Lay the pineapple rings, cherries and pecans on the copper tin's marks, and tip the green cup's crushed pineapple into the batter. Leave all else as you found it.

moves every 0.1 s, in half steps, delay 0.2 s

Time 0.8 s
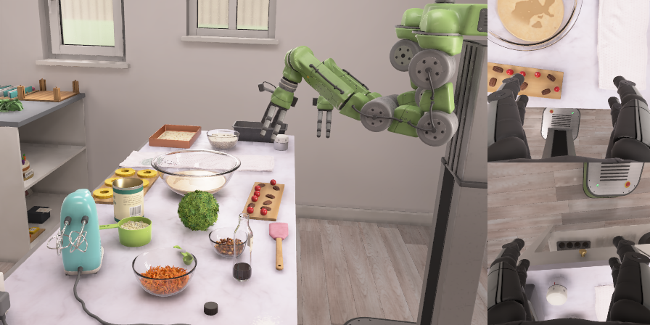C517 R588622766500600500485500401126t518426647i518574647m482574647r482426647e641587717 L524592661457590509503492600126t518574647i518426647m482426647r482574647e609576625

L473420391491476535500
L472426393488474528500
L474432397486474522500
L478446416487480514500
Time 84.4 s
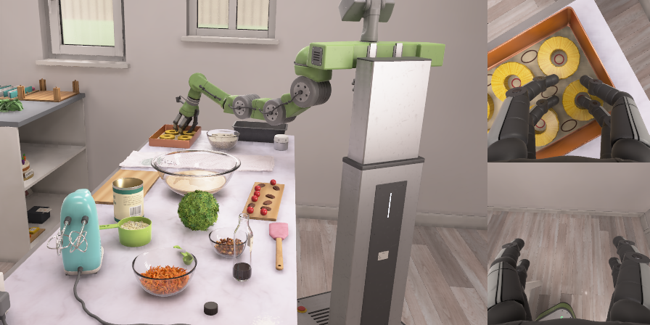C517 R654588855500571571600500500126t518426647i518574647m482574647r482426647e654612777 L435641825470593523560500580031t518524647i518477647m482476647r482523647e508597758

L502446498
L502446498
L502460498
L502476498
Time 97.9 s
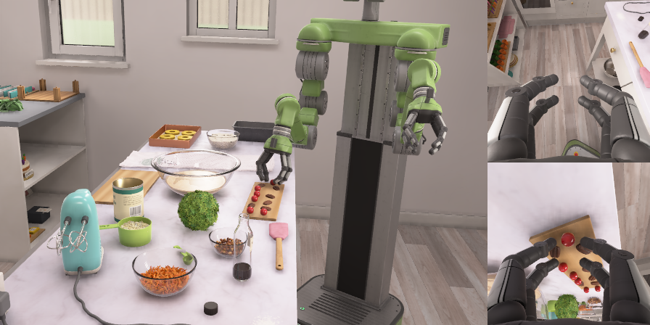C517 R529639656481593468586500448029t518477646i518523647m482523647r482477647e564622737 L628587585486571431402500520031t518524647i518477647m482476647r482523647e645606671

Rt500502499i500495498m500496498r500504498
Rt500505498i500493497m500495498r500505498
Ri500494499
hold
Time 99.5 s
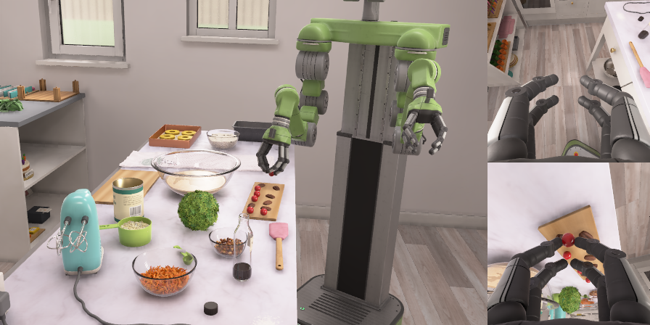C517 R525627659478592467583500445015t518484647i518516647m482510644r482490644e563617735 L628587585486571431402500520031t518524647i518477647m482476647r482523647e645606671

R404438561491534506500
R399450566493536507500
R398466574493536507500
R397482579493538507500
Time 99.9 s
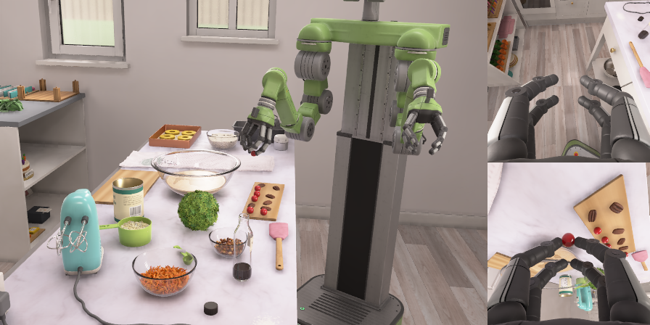C517 R506614671467589467568498427015t518484647i518516647m482510644r482490644e558612736 L628587585486571431402500520031t518524647i518477647m482476647r482523647e645606671

R400496584495540507500
R403504589496540507500e483510515
R406510595496538507500
R409510598496538507500
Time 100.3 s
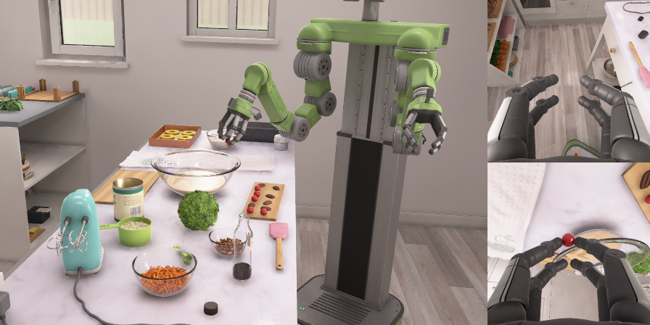C517 R484612688456586474546497411015t518484647i518516647m482510644r482490644e554613738 L628587585486571431402500520031t518524647i518477647m482476647r482523647e645606671

R415510601499538506500
R418510606499536504500
R423510611499536504500
R428508614500536502500
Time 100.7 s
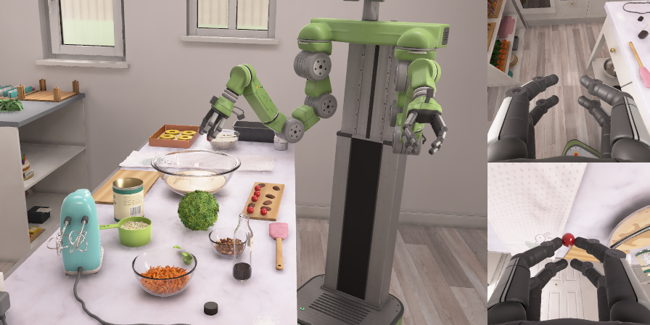C517 R466614710447584485521496402015t518484647i518516647m482510644r482490644e548616742 L628587585486571431402500520031t518524647i518477647m482476647r482523647e645606671

R436508618502536502500
R442510619502534500500
R447510622500534498500
R451510625500534498500
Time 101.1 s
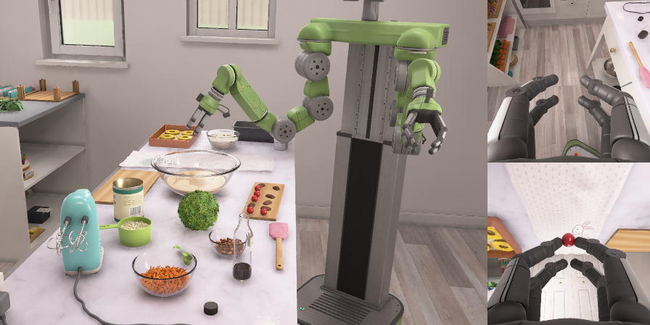C517 R452616735445584499496496400015t518484647i518516647m482510644r482490644e541616746 L627587585486571431402500520031t518524647i518477647m482476647r482523647e645606671

R457510626501534496500
R461510627501532496500
R466510630501532494500
R472512631500532492500
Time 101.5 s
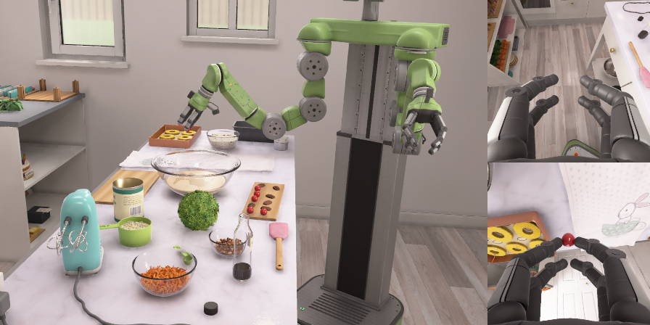C517 R442618762449585511473496404015t518484647i518516647m482510644r482490644e533614753 L627587585486571431402500520031t518524647i518477647m482476647r482523647e645606671

R476512632498530489500
R478514630496530487500
R482512623497528485500
R486510609498524487500
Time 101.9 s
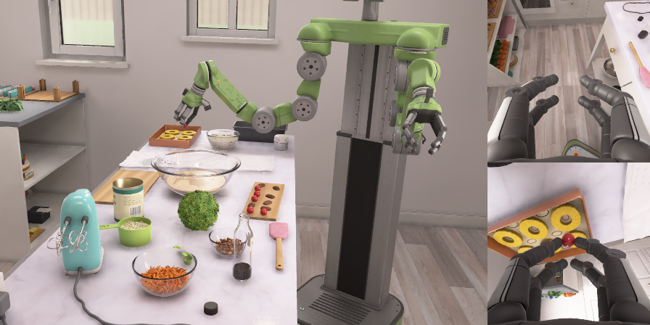C517 R437621790460589519452497412015t518484647i518516647m482510644r482490644e524609763 L627586585486571431402500520031t518524647i518477647m482476647r482523647e645606671

R492508582498518491500
R496504552499512494500
R500500522
R501498506
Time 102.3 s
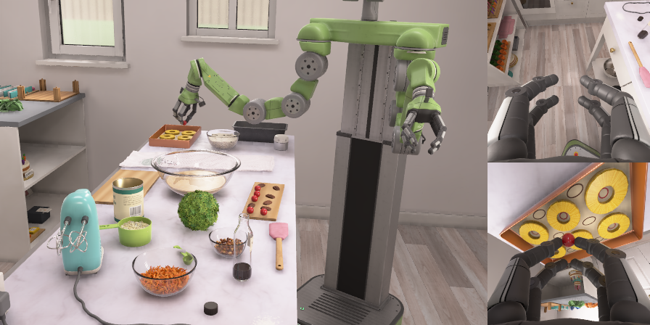C517 R435623808470593522440500420015t518484647i518516647m482510644r482490644e517603771 L627586586486571431402500520031t518524647i518477647m482476647r482523647e645606671

R502498498500500500500
R502498498
hold
hold
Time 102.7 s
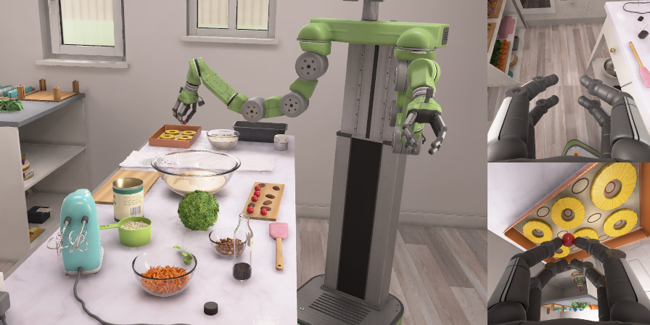C517 R435623809470593523440500420015t518484647i518516647m482510644r482490644e517603771 L627587585486571431402500520031t518524647i518477647m482476647r482523647e645606671

hold
hold
R504498499
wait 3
R504504499
R504514499
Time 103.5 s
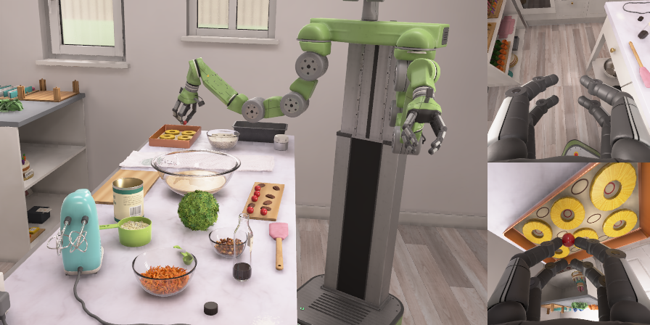C517 R435623808470593523440500420015t518484647i518516647m482510644r482490644e517603771 L627586585486571431402501520031t518524647i518477647m482476647r482523647e645606671

R504526499
R504536501
R504542499500498502500
R504544501
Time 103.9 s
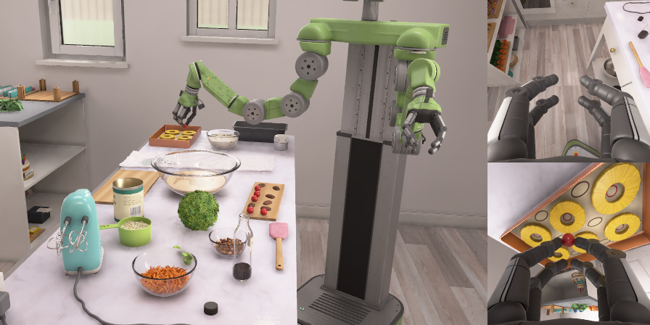C517 R435629808470593523440500420015t518484647i518516647m482510644r482490644e518606770 L627586585486571431402500520031t518524647i518477647m482476647r482523647e645606671

R504536501
R504526501
R504516501
R504508501
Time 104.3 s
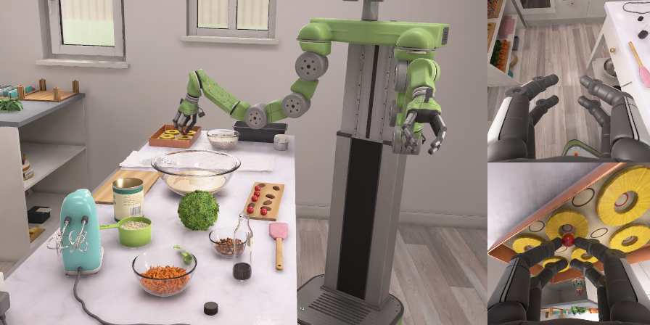C517 R436637808470593522440500420015t518484647i518516647m482510644r482490644e521610770 L627586585486571431402501520031t518524647i518477647m482476647r482523647e645606671

hold
hold
hold
R502498498i500496499
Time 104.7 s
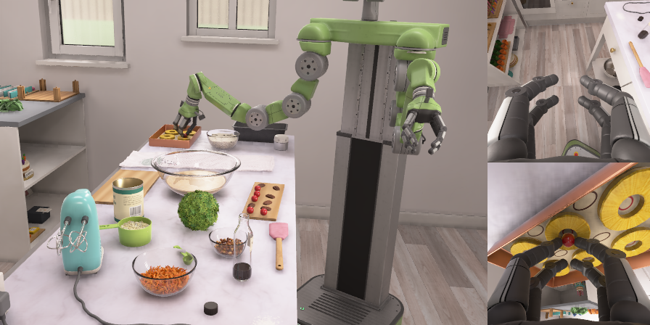C517 R436638808470593522440500420015t518484647i518516647m482510644r482490644e521611770 L627586585486571431402501520031t518524647i518477647m482476647r482523647e645606671

R502500498t500501500i500499500
Rt500499500i500501500m500501500r500499500
Rt500498500i500501500m500502500r500498500
Rt500498500i500502500m500503500r500497500
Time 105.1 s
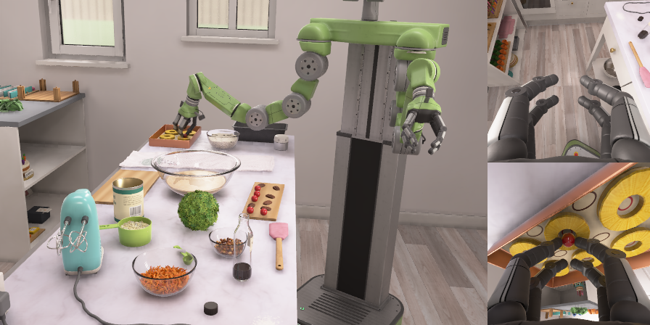C517 R436639808469593522440500420017t518484647i518516647m482510644r482490644e521611770 L627586585486571431402501520031t518524647i518477647m482476647r482523647e645606671

Rt500498500i500503500m500503500r500497500
R504490501t500494500i500507500m500507501r500493501
R504478501t500491500i500510500m500511502r500489502
R505458493t500494500i500507500m500510502r500490502
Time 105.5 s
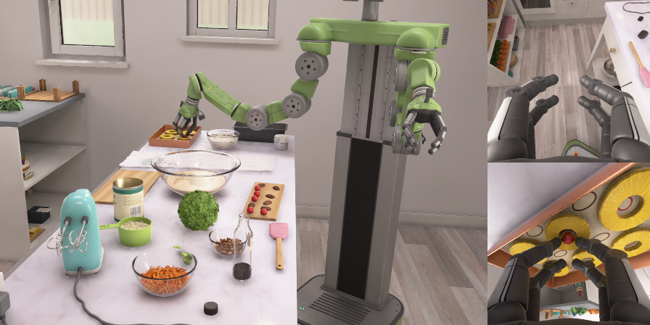C517 R436638808470593522440500420023t518480647i518519647m482514645r482486645e521611770 L627586585486571431402501520031t518524647i518477647m482476647r482523647e645606671

R510444480502498502500t500498500i500503500m500508501r500492501
R520440453501496504500
R529446426503492505500
R539460398503488507500
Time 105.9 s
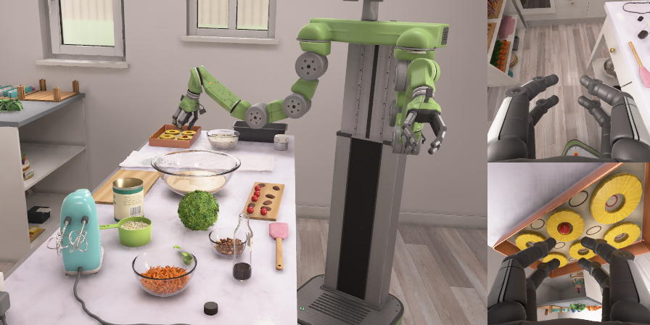C517 R437628803468592522442499419035t518475647i518526647m482524646r482476646e521609768 L627586586486571431402501520031t518524647i518477647m482476647r482523647e645606671

R546472379502486509500e552518445
R550478373502484509500e560518447 Le502500502
R550480371502480509500
R550482371502478509500
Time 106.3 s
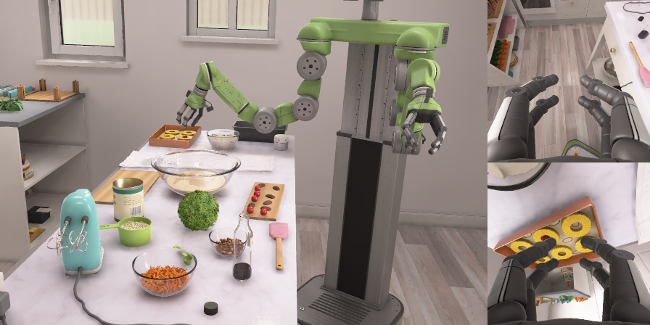C517 R445621779460589521450498413035t518475647i518526647m482525646r482475646e531612757 L627586585486571431402501520031t518524647i518477647m482476647r482523647e645605671

R548480373500478508500
R548480373499476506500
R548480371499476506500
R548480371499474506500
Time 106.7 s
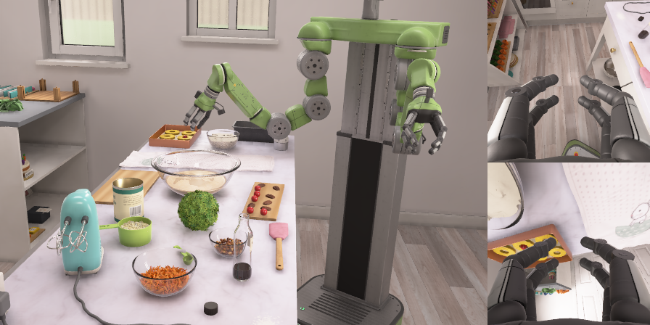C517 R455617752451586516464497407035t518475647i518526647m482525646r482475646e542615749 L627587585486571431402501520031t518524647i518477647m482476647r482523647e645605671

R548480373499472506500
R548480373497472505500
R548480373497472504500
R548480373497470504500
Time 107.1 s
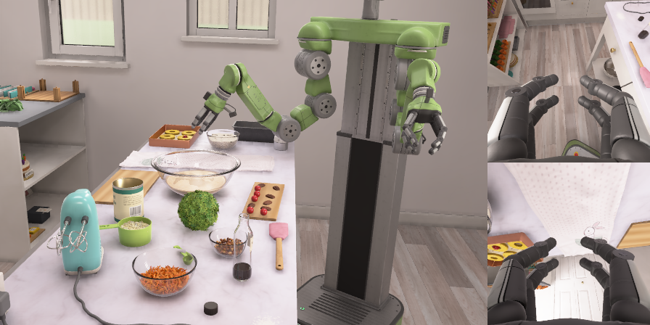C517 R464613725445583506483496402035t518475647i518526647m482525646r482475646e548615742 L628587585486571431402500520031t518524647i518477647m482476647r482523647e645605671

R548480373498470502500
R548480373498472502500
R546480372498472502500
R546480372498472500500
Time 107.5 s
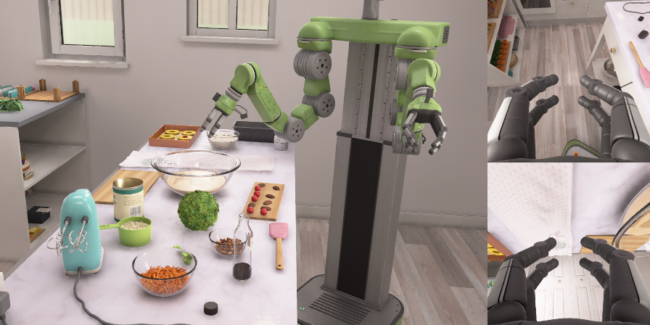C517 R474609698444582494503495400035t518475647i518526647m482525646r482475646e550613735 L628587585486571431402500520031t518524647i518477647m482476647r482523647e645605671

R546482372498474500500
R548488373498476498500
R548494371500478498500
R546498370500480498500
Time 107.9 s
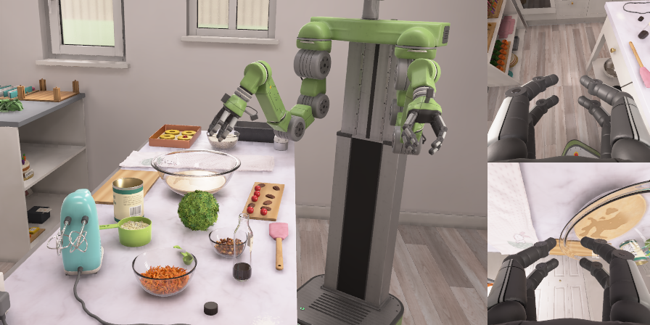C517 R483606670446583484521495402035t518475647i518526647m482525646r482475646e549609723 L628587585486571431402500520031t518524647i518477647m482476647r482523647e645605672

R546502370500480498500
R546506372500482498500
R546506370502484498500
R546508370503486496500
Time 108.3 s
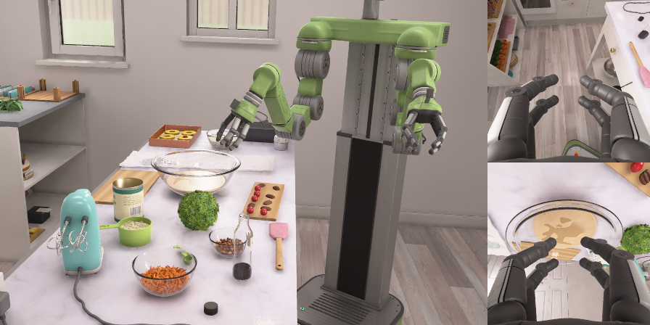C517 R492606643450584479533496406035t518475647i518526647m482525646r482475646e549605708 L628587585486571431402500520031t518524647i518477647m482476647r482523647e645605672

R548514373503486496500
R544528380502488498500
R541544388502490498500
R536560403500492498500
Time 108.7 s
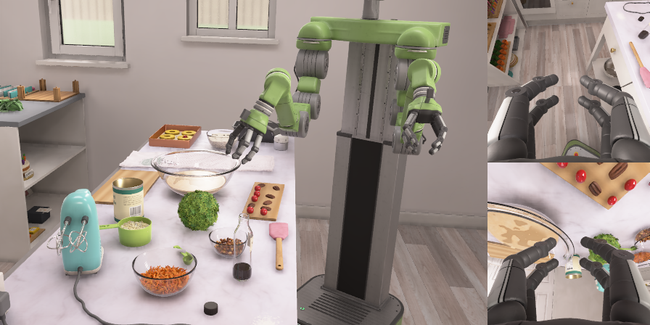C517 R501610616453586478541499409035t518475647i518526647m482525646r482475646e551597692 L628587585486571431402500520031t518524647i518477647m482476647r482523647e645605672

R530566420500494498500
R521554443
R511536465498496500500
R505518485
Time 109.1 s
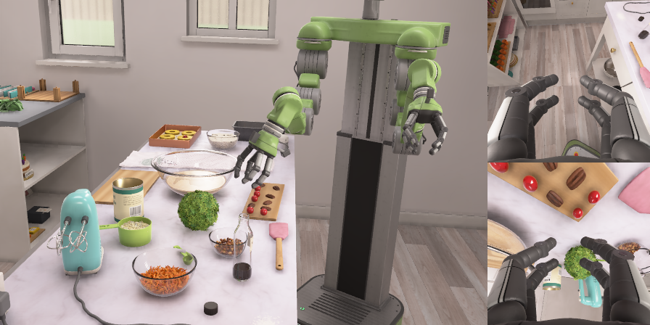C517 R508622598455587479544501410035t518475647i518526647m482525646r482475646e553593683 L628587585486571431402500520031t518524647i518477647m482476647r482523647e645605672

hold
hold
hold
hold
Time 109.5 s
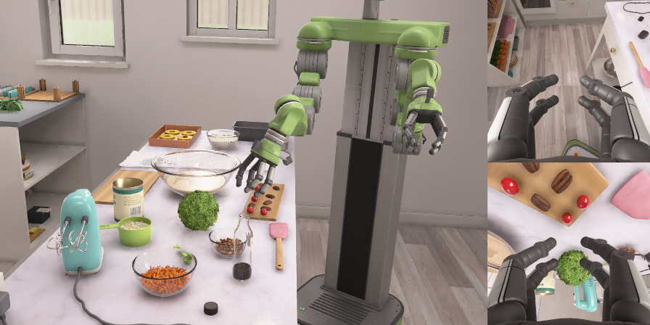C517 R508625596455587477546500411035t518475647i518526647m482525646r482475646e553593682 L628587585486571431402500520031t518524647i518477647m482476647r482523647e645605672

hold
R499500506
R496500507
R497500505
hold
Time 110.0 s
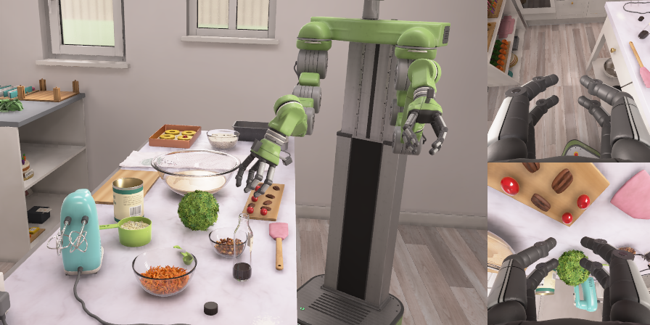C517 R508625596455587477546500411035t518475647i518526647m482525646r482475646e553593683 L628587585486571431402500520031t518524647i518477647m482476647r482523647e645605672

hold
R500508502e499510494
R500520502e499514496
R500536502
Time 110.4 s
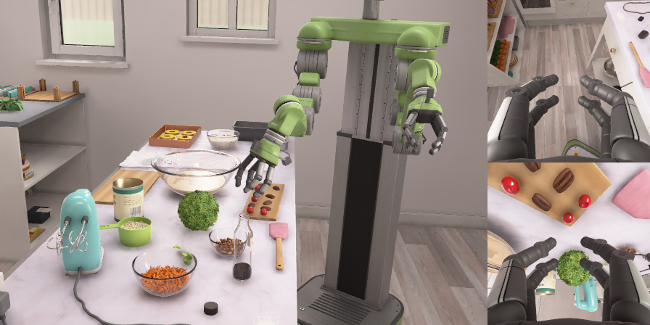C517 R508626596455586477546500411035t518475647i518526647m482525646r482475646e553594682 L628587585486571431402500520031t518524647i518477647m482476647r482523647e645606671

R498542502
R499548504
R499538504500502500500
R500526502
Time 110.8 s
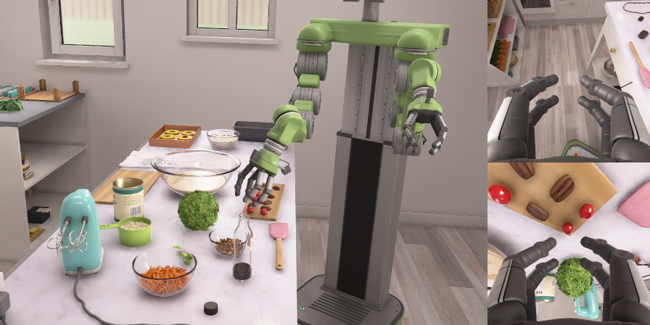C517 R508634596455587477546500411035t518475647i518526647m482525646r482475646e553598683 L628587585486571431402500520031t518524647i518477647m482476647r482523647e645606671

R500512502
R499504504
hold
hold
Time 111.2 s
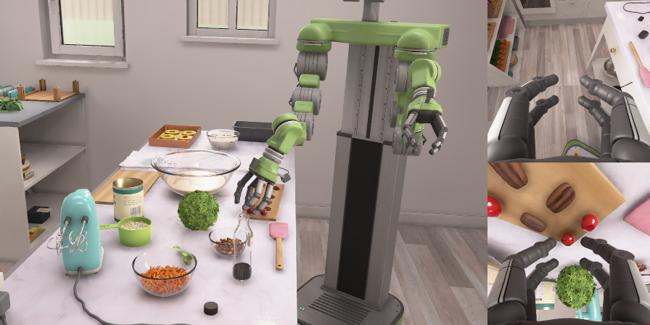C517 R508638596455587478545500411035t518475647i518526647m482525646r482475646e554599684 L628587585486571431402500520031t518524647i518477647m482476647r482523647e645606671

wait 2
R500500502t500504500i500497500m500498500r500502500
Rt500509500i500491500m500492500r500508500
Rt500512500i500487500m500489500r500511500
Rt500506500i500493500m500490500r500510500
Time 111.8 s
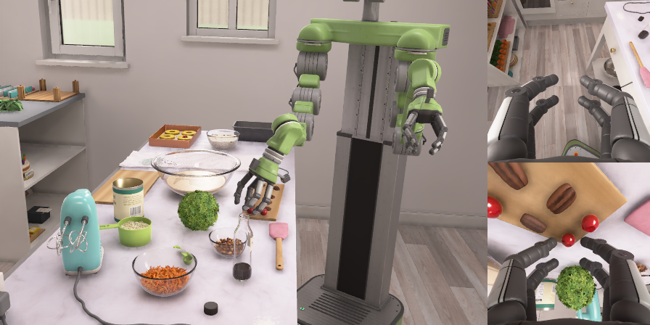C517 R507639596455587478545500411028t518479647i518523647m482523646r482477646e553599684 L628587585486571431402500520031t518524647i518477647m482476647r482523647e645606671

Rt500505500i500494500m500495500r500505500
R501500504t500503498i500495498m500499499r500501499
Rt500505498i500492497m500498498r500502498
hold
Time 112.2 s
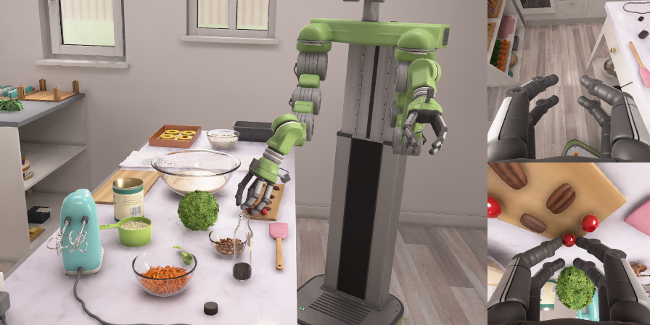C517 R508639596455587478545500411016t518484647i518517647m482514646r482486646e554599684 L628587585486571431402500520031t518524647i518477647m482476647r482523647e645606671

hold
Ri500494498m500499500r500501500
hold
R500498502
R500494502
R499484504
R496460507
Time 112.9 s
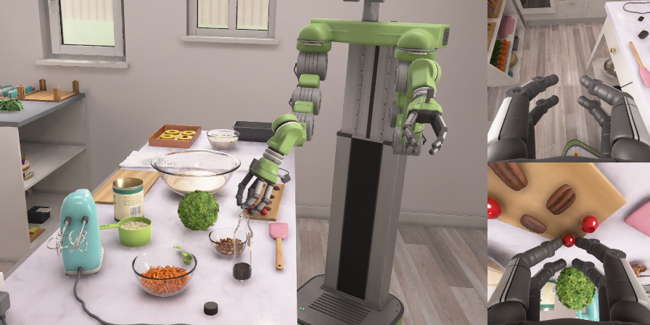C517 R508639596455587478545500411016t518484647i518516647m482512645r482488645e554599684 L628587585486571431402500520031t518524647i518477647m482476647r482523647e645606671

R493436515
R484410538
R473394564500502500500
R460394590502504498500
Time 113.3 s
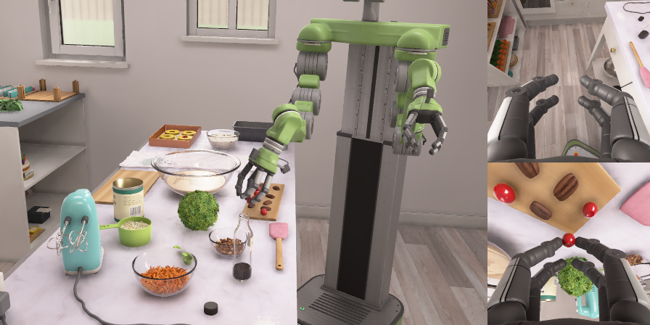C517 R506626599455587477545500411016t518484647i518516647m482512645r482488645e553597684 L628587585486571431402500520031t518524647i518477647m482476647r482523647e645606671

R450408608502506498500
R440436627502508498500
R436462638503510496500
R433482644505514497500
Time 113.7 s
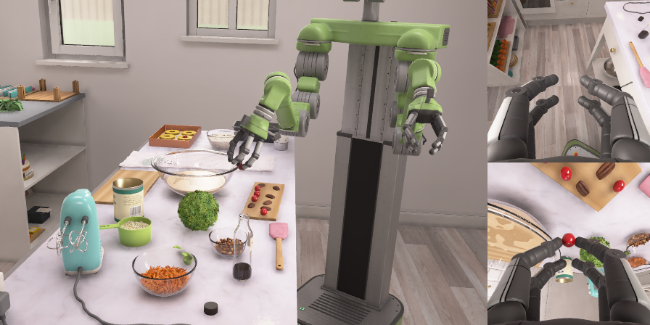C517 R497608620455587479542500409016t518484647i518516647m482512645r482488645e547598693 L628587585486571431402500520031t518524647i518477647m482476647r482523647e645606671

R432490648504516499500
R432496650502518498500
R434500650502518498500
R436504650502520498500
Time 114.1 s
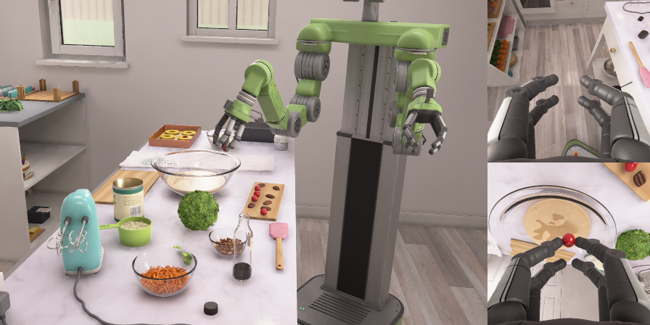C517 R483605651455588484533499406016t518484647i518516647m482512645r482488645e542602709 L628587585486571431402500520031t518524647i518477647m482476647r482523647e645606671

R437508653502522498500
R439512653502524498500
R441514653502526498500
R445514652502528500500
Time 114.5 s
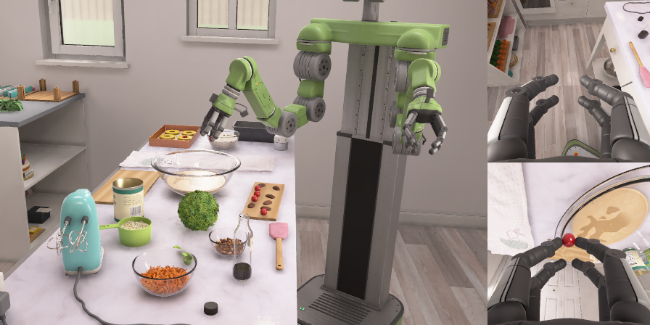C517 R471607682454588490519499402016t518484647i518516647m482512645r482488645e540606725 L628587585486571431402500520031t518524647i518477647m482476647r482523647e645606671

R449516653502528500500
R451516655502528500500
R454516658502528500500
R459516657502528500500
